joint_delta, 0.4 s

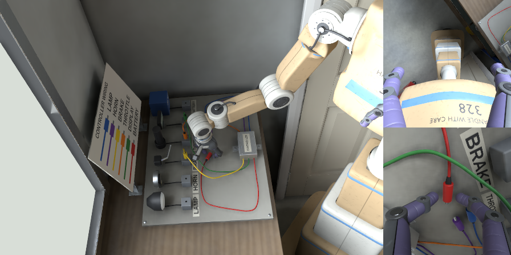R joints 10 17 35 65 -9 -89 50, 261 -550 889, -17 -4 -98, 19 -98 0, 25, tips 0 -21 146, 0 20 147. L joints 161 -12 -117 82 -49 74 -75, 284 -3 1446, 0 0 -100, 0 -100 0, 126, tips 0 75 146, 0 -74 147. Torso joints 737. Base. Camera 851 -1 2090, -42 -45 -79, -63 77 -10

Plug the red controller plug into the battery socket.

R522506488471517503518501t500500500i500500500
